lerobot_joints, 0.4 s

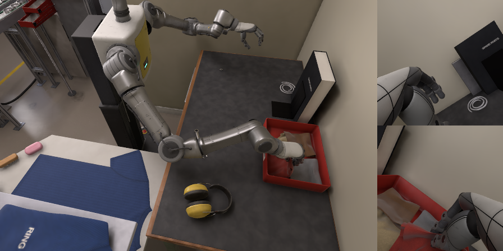R joints 37 44 -17 80 37 -51 21, 817 -440 1007, 32 5 -94, 95 0 32, 0, tips 16 38 136, 26 52 135, 7 55 138, -11 51 132. L joints 37 47 -32 123 15 -71 55, 696 212 1139, 49 -11 -86, -86 8 -50, 45, tips 14 -20 134, 25 -81 135, 6 -81 135, -11 -82 132. Torso joints 788. Base. Camera 429 -937 1820, -6 62 -78, 100 8 -1
{"right_j1.pos": 36.7, "right_j2.pos": 44.2, "right_j3.pos": -17.0, "right_j4.pos": 80.3, "right_j5.pos": 36.7, "right_j6.pos": -51.1, "right_j7.pos": 20.5, "right_grip.pos": 0, "right_thumb_x.pos": 16.2, "right_thumb_y.pos": 37.5, "right_thumb_z.pos": 135.9, "right_index_x.pos": 25.6, "right_index_y.pos": 52.5, "right_index_z.pos": 135.2, "right_middle_x.pos": 7.5, "right_middle_y.pos": 55.4, "right_middle_z.pos": 137.5, "right_ring_x.pos": -10.9, "right_ring_y.pos": 51.5, "right_ring_z.pos": 131.8, "left_j1.pos": 37.3, "left_j2.pos": 47.4, "left_j3.pos": -31.9, "left_j4.pos": 123.4, "left_j5.pos": 15.2, "left_j6.pos": -70.8, "left_j7.pos": 55.4, "left_grip.pos": 43, "left_thumb_x.pos": 13.6, "left_thumb_y.pos": -20.4, "left_thumb_z.pos": 133.9, "left_index_x.pos": 24.8, "left_index_y.pos": -81.1, "left_index_z.pos": 135.3, "left_middle_x.pos": 5.9, "left_middle_y.pos": -81.1, "left_middle_z.pos": 135.2, "left_ring_x.pos": -11.3, "left_ring_y.pos": -81.6, "left_ring_z.pos": 131.5, "t1.pos": 788.2, "forward.pos": 0.0, "left.pos": 0.0, "turn_left.pos": 0.0}

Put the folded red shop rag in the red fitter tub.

{"right_j1.pos": 38.6, "right_j2.pos": 42.4, "right_j3.pos": -17.7, "right_j4.pos": 75.0, "right_j5.pos": 36.2, "right_j6.pos": -47.1, "right_j7.pos": 18.8, "right_grip.pos": 0, "right_thumb_x.pos": 18.3, "right_thumb_y.pos": 55.1, "right_thumb_z.pos": 130.7, "right_index_x.pos": 23.3, "right_index_y.pos": 45.0, "right_index_z.pos": 132.7, "right_middle_x.pos": 5.9, "right_middle_y.pos": 47.5, "right_middle_z.pos": 133.1, "right_ring_x.pos": -10.9, "right_ring_y.pos": 51.3, "right_ring_z.pos": 131.8, "left_j1.pos": 37.3, "left_j2.pos": 47.4, "left_j3.pos": -31.9, "left_j4.pos": 123.4, "left_j5.pos": 15.2, "left_j6.pos": -70.9, "left_j7.pos": 55.4, "left_grip.pos": 43, "left_thumb_x.pos": 13.4, "left_thumb_y.pos": -19.6, "left_thumb_z.pos": 133.9, "left_index_x.pos": 24.7, "left_index_y.pos": -81.2, "left_index_z.pos": 135.3, "left_middle_x.pos": 6.0, "left_middle_y.pos": -81.2, "left_middle_z.pos": 135.1, "left_ring_x.pos": -11.3, "left_ring_y.pos": -81.6, "left_ring_z.pos": 131.5, "t1.pos": 788.2, "forward.pos": 0.3, "left.pos": 0.0, "turn_left.pos": 0.0}
